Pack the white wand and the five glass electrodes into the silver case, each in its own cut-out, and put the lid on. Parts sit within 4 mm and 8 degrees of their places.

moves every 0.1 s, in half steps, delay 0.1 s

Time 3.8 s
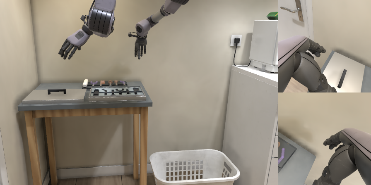C515 R495557675500600500487500599096t515488623i526605624m505606625r484606622l460602603e550464603 L406538586461580547561484578096t515512623i526395624m505394625r484394622l460398603e460499505

hold
Rm500498500
Rm500481499r501490501l500498501
Rm500456485r504458494l505476507
Rm500444462r505437467l511447495
Ri500499500m500458456r504448447l512439467
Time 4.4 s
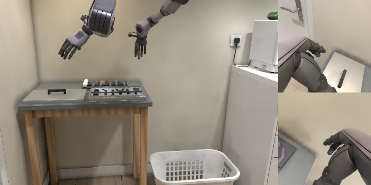C515 R495557675500600500487500599086t515488623i526605624m505573618r486578621l463588609e550464603 L406538586461580547561484578096t515512623i526395624m505394625r484394622l460398603e460499505

Rm500482468r501477457l507461453
Rr500496478l502489465
Ri500501500m500499494r500499493l499502485
Rm500500496r500500495l500501494
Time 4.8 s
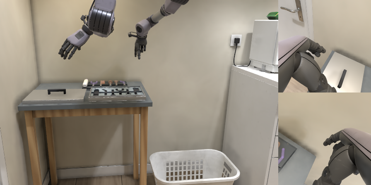C515 R495557675500600500487500599071t515488623i526604625m505544578r489540571l473537564e550464603 L406538586461580547561484578096t515512623i526395624m505394625r484394622l460398603e460499505

B501500503
Rm500500498r500501498 B503501512
B505501524
B508502536
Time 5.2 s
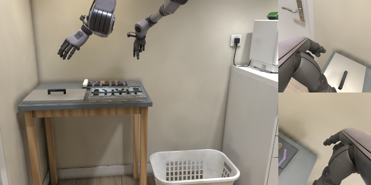C515 R492557675500600500485500599072t515488623i526605625m505544575r489540566l473538560e549464603 L405538583460580546559484579096t515512623i526395624m505394625r484394622l460398603e460499505

B511502547
B513503556
B515504564
B516504570
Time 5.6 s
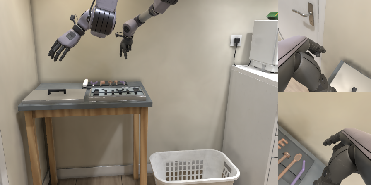C515 R468557671500600500470500595072t515488623i526605625m505544574r489540566l473538560e537464608 L396538568454580539547484587096t515512623i526395624m505394625r484394622l460398603e462499499

B517504575
B518505576
B518505576
B517505575
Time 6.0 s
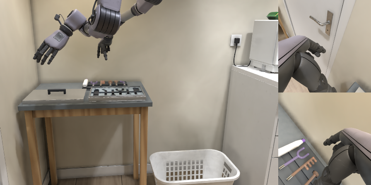C515 R433557659500600500450500586072t515488623i526605625m505544574r489540566l473538560e515464613 L386538542446580528526484595096t515512623i526395624m505394625r484394622l460398603e467499489

B517504574
B516504568
B514504561
B512503552
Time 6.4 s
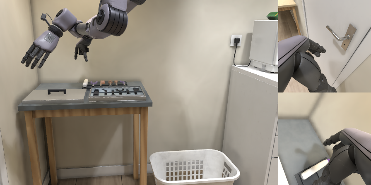C515 R404557640500600500432500573072t515488623i526605625m505544574r489540566l473538560e493464613 L383538516442580516505484599096t515512623i526395624m505394625r484394622l460398603e473499481

B509502541
B507501531
B505501520
hold
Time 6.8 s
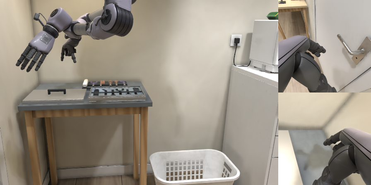C515 R390557627500600500424500565072t515488623i526605625m505544574r489540566l473538560e481464610 L384538501440580509493484598096t515512623i526395624m505394625r484394622l460398603e478499478

hold
hold
hold
hold
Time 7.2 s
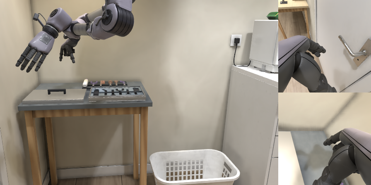C515 R390557627500600500424500565072t515488623i526605625m505544574r489540566l473538560e479464610 L384538501440580508492484598096t515512623i526395624m505394625r484394622l460398603e478499477

hold
R491490512505498503500t500502501i500498501 L504488509500508500500
R479476525511496507500t500505501i499495501 L509476521500518500500
R466456543519492513500t500508501i499492501e489480510 L519468544499536502500
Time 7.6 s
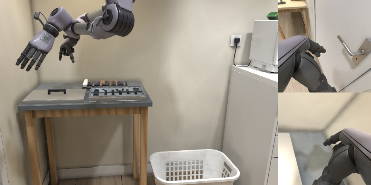C515 R388555628498600502423497564070t515488623i526604625m505544574r489540566l473538560e479464610 L385536502440580511496484599096t515512623i526395624m505394625r484394622l460398603e479499477

R454442556526488517500t500510501i499490500e497494505 L528466565501554504500
R450432563530486518500t500512501i499490500e506512500 L533468577501562504500
R455432561530486518500i499490500e503504505 L533470577501566502500
R454424558532486519500i499490500e498494508 L533472579503566503500
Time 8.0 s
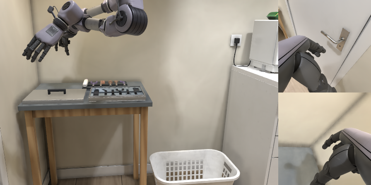C515 R378543641485597521419476554051t515502627i525591626m505544574r489540566l473538560e479464611 L391529517448579533535485593096t515512623i526395624m505394625r484394622l460398603e490499479

R455422554532486519500t500502498i499489500 L530472580503566503500
R456420548530486520500t500504499i499489500 L532472581503568503500
R455414546525488523500t500508500i499489500 L530470582505568503500
R455408538520488526500t500510500i499489500 L527468578506562502500
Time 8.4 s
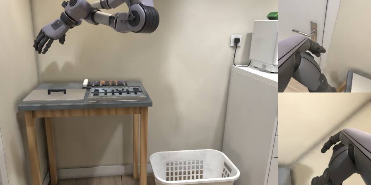C515 R368525653469587539420454538039t515507624i523578626m505544574r489540566l473538560e478462613 L398523535468577555574485565096t515512623i526395624m505394625r484394622l460398603e500497482

R461410529518488525500t500510500i499489500 L525466569504556501500
R464408526516488527500t500509500i500495500 L518470548504540501500
R465404522515486529500t500509500i500496500 L510476525502522501500
R472402520515486531500t500510500 L503486511
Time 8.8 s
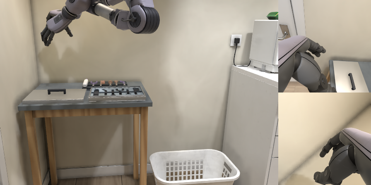C515 R358504659449573545428435524022t515518625i522567626m505544574r489540566l473538560e478460616 L404517547488576564592484536096t515512623i526395624m505394625r484394622l460398603e501498484

R477400517515484531500t500502499i500495499
R485398517516482533500t501512497i499485495m500500498r500500498l500500498
R492396516520482534500t500502500i500501500m500500501r500500499l500500499
R505400512524478533500t500502500i500501500m500500501e514520504
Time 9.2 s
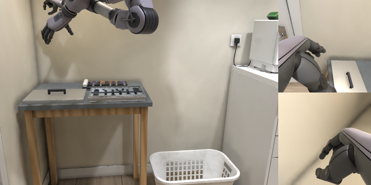C515 R353481663429553546443418507007t516528623i521557623m505544573r489540565l473538559e479460619 L404515548489576565593484534096t515512623i526395624m505394625r484394622l460398603e500498485

R519406507533474533500t500507499i500496499m500500499r500500499l500500499e518524509
R535444509551476520500t499500501i500503501m500500499r500500501l500500501e526532517
R544488512567478503500t500503500i500499500r500500501
R542532490573478488500t500496501i501507502m500500501
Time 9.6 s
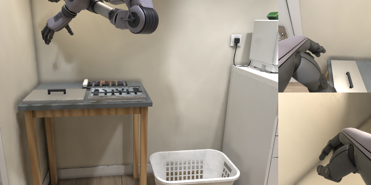C515 R357465665414525544460413471006t515531624i522560624m505544573r489540565l473538559e483464621 L404516548489576565593484534096t515512623i526395624m505394625r484394622l460398603e500498485

R535560470572478480500
R534584466563478473500
R536596472556480469500i500502500
R541600480547482469500
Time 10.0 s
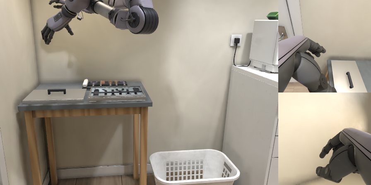C515 R365478660410518539457446427011t515528624i522564626m505544574r489540566l473538560e488472620 L404516548489576565593484534096t515512623i526395624m505394625r484394622l460398603e500498485

R543598485541484470500
R546596489533488469500
R548594492529488470500
R551592495527488470500
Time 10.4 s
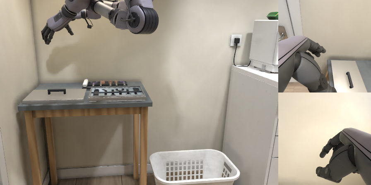C515 R375500656411527536458480411011t515528624i522565625m505544574r489540566l473538560e493478617 L404516548489576565593484534096t515512623i526395624m505394625r484394622l460398603e500498485

R554590498525490469500
R559588497521492468500
R563588498519492468500
R566586499519490468500
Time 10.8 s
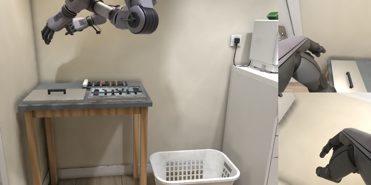C515 R387520656416541535464506407011t515528624i522565625m505544574r489540566l473538560e497483614 L404516548489576565593484534096t515512623i526395624m505394625r484394622l460398603e500498485

R566580501516490469500
R570580500515492469500
R573576499515492469500
R575572499515492469500
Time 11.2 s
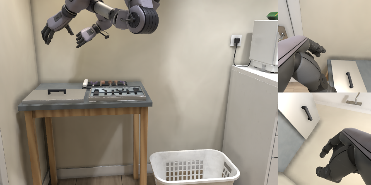C515 R403538656424555536474524407011t515528624i522565625m505544574r489540566l473538560e502488611 L404516548489576565593484534096t515512623i526395624m505394625r484394622l460398603e500498485

R579570500513494468500
R581568499510494470500
R583564499510492470500
R583560497511492468500
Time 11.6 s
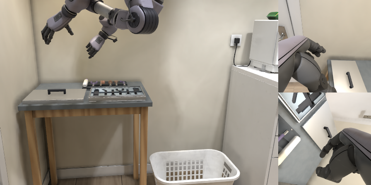C515 R421554655436568537487538408011t515528624i522565625m505544574r489540566l473538560e508492607 L404516548489576565593484534096t515512623i526395624m505394625r484394622l460398603e500498485

R585558498511494468500
R588556494508494469500
R592552495509494467500
R593546494509494467500
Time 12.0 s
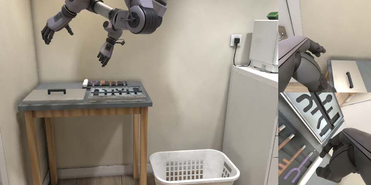C515 R440567655451578539501546411011t515528624i522565625m505544574r489540566l473538560e514496603 L404516548489576565593484534096t515512623i526395624m505394625r484394622l460398603e500498485

R593544494509494467500
R597542493507494467500
R597536493507494467500
R600532491507494467500
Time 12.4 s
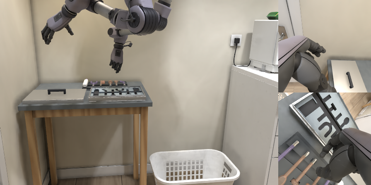C515 R462576654469585542517548414011t515528624i522565625m505544574r489540566l473538560e520499599 L404516548489576565593484534096t515512623i526395624m505394625r484394622l460398603e500498485

R600530489507494467500
R602526490505492466500
R602522490505492466500
R601516487505494466500
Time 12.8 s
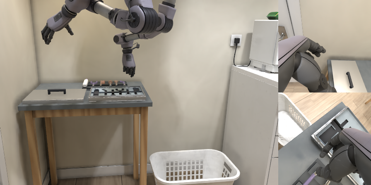C515 R485582652488589545534546418011t515528624i522565625m505544574r489540566l473538560e527501595 L404516548489576565593484534096t515512623i526395624m505394625r484394622l460398603e500498485

R603512486505494464500
R605508484505494464500
R604504484505492464500
R604500484506492462500
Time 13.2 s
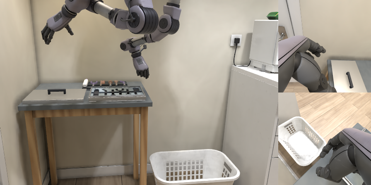C515 R508585649509587548549538422011t515528624i522565625m505544574r489540566l473538560e535503590 L404516548489576565593484534096t515512623i526395624m505394625r484394622l460398603e500498485

R604494484504492462500
R602490482504492462500
R601486479504492462500
R596482480505492464500
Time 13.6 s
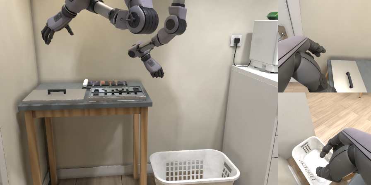C515 R532583645529580552563525426011t515528624i522565625m505544574r489540566l473538560e543504586 L404516548489576565593484534096t515512623i526395624m505394625r484394622l460398603e500498485

R585480483505492466500
R564484486503494474500
R539490492502496484500
R518496496
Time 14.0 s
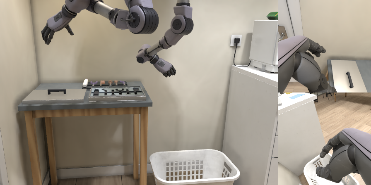C515 R548579642542571556571512431011t515528624i522565625m505544574r489540566l473538560e551504581 L404516548489576565593484534096t515512623i526395624m505394625r484394622l460398603e500498485

R504498499
hold
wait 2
B502500507
B505501519
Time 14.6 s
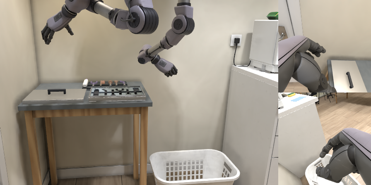C515 R550578642543570556572511431011t515528624i522565625m505544574r489540566l473538560e552504580 L404516548489576565593484534096t515512623i526395624m505394625r484394622l460398603e500498485

R498500499501500498500 B509502532
R498500499 B512502544
B515503556
B517503564
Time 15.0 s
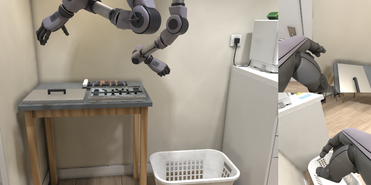C515 R535578646538570561579511439011t515528624i522565625m505544574r489540566l473538560e546504584 L401516537482575563589484544096t515512623i526395624m505394625r484394622l460398603e502498485

B518504569
B519504574
B520504576
B520504575
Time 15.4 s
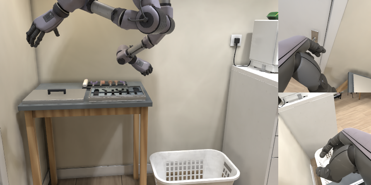C515 R506578650524570568590511457011t515528624i522565625m505544574r489540566l473538560e530504592 L397516516469575558577484561096t515512623i526395624m505394625r484394622l460398603e508498485

B519504572
B517504565
B515503556
B513502546
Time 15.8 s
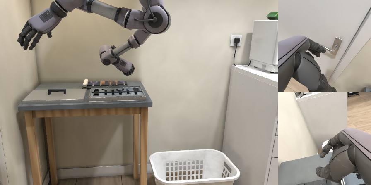C515 R477578648509570571597511477011t515528624i522565625m505544574r489540566l473538560e512504596 L399516494458575551563484576096t515512623i526395624m505394625r484394622l460398603e514498487

B509502535
B506501522
B502500509
hold
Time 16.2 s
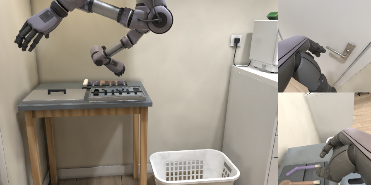C515 R464578645503570572598511486011t515528624i522565625m505544574r489540566l473538560e502504597 L401516484453575546556484582096t515512623i526395624m505394625r484394622l460398603e516498489

hold
hold
hold
hold
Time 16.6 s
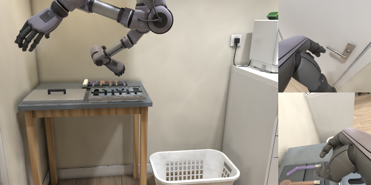C515 R465578646503570572598511486011t515528624i522565625m505544574r489540566l473538560e502504597 L401516485454576546556484582096t515512623i526395624m505394625r484394622l460398603e516498489

R497508512
R493518527496500501500
R486528544489500501500
R486536554481500501500
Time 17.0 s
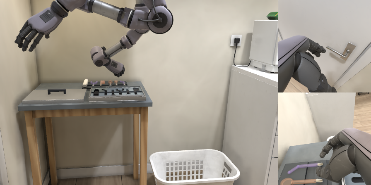C515 R464581649502571570598511486011t515528624i522565625m505544574r489540566l473538560e501504599 L401516485454576546555484582096t515512623i526395624m505394625r484394622l460398603e516498489

R483540557473502501500
R485542556468502502500
R484546552468502502500
R489548543473500501500
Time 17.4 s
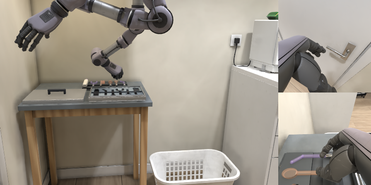C515 R460591661502584555598509483011t515528624i522565625m505544574r489540566l473538560e494504612 L401516485454575546556484582096t515512623i526395624m505394625r484394622l460398603e516498489

R490546528483500502500
R495540517
R498528506
R499516502
